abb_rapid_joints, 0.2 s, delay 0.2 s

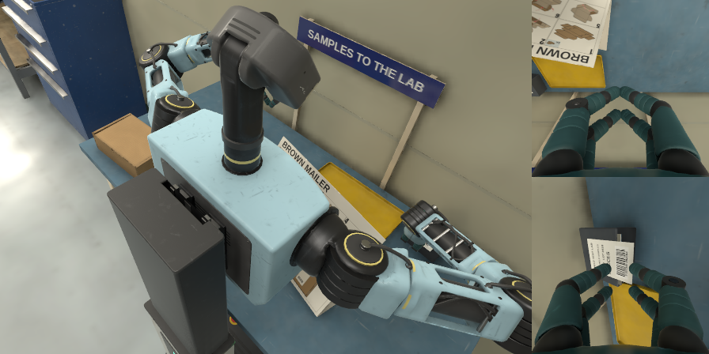R joints 79 60 -108 113 35 -55 -100, 527 -252 117, 57 -4 -82, -82 6 -58, 23, tips 18 -19 131, 19 19 131, -19 20 131, -19 -19 131. L joints 71 68 -44 131 88 -108 -33, 404 254 364, 27 0 -96, 0 100 0, 0, tips 19 6 130, 19 -7 130, -19 -6 130, -19 8 130. Torso joints 773. Base. Camera -233 -314 956, 50 45 -73, 71 -70 6
T_ROB_R: MoveAbsJ [79.4,60.4,-108.2,113.2,35.3,-55.1,-99.6], vmax, fine, tool0;
T_ROB_R: g_MoveTo 22.5;
T_ROB_R: Set_thumb [18.4,-19.5,130.7];
T_ROB_R: Set_index [18.6,19.3,131.0];
T_ROB_R: Set_middle [-18.6,19.7,131.2];
T_ROB_R: Set_ring [-18.6,-19.4,131.3];
T_ROB_L: MoveAbsJ [70.5,67.9,-44.1,130.6,88.1,-107.5,-33.0], vmax, fine, tool0;
T_ROB_L: g_MoveTo 0.0;
T_ROB_L: Set_thumb [18.6,5.8,130.3];
T_ROB_L: Set_index [18.6,-7.3,130.2];
T_ROB_L: Set_middle [-18.6,-5.6,130.3];
T_ROB_L: Set_ring [-18.6,7.5,130.4];
Set_torso [773.0];
Set_base [0.0,0.0,0.0];

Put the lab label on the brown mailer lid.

T_ROB_R: MoveAbsJ [75.7,58.6,-109.1,108.1,31.7,-50.9,-98.0], vmax, fine, tool0;
T_ROB_R: Set_index [18.6,18.7,130.9];
T_ROB_R: Set_middle [-18.6,19.8,131.2];
T_ROB_R: Set_ring [-18.6,-18.8,131.2];
T_ROB_L: Set_thumb [18.6,4.5,129.9];
T_ROB_L: Set_index [18.6,-3.5,129.1];
T_ROB_L: Set_middle [-18.6,-2.4,128.8];
T_ROB_L: Set_ring [-18.6,4.3,129.0];
